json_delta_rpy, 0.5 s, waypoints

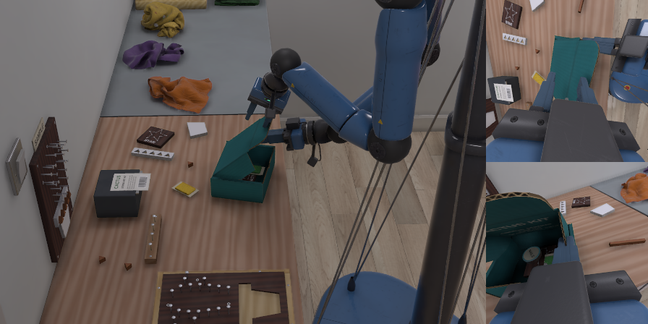R 433 -30 100, 96 11 -24, 11 -99 -1, 2. L 424 49 215, 39 -23 -89, -92 -12 -37, 40. Base. Camera -52 1534 1173, 27 -77 -58, -95 -32 -1

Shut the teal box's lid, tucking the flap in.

{"right": {"position": {"x": -0.1, "y": 0.3, "z": 0.0}, "rotation": {"roll": 0.1, "pitch": 0.1, "yaw": 0.0}, "grip": 0.03}, "left": {"position": {"x": -1.7, "y": 0.3, "z": -49.8}, "rotation": {"roll": -0.1, "pitch": 3.4, "yaw": -0.7}}, "base": {"forward": -0.1, "left": -0.2, "turn_left": 0.0}}
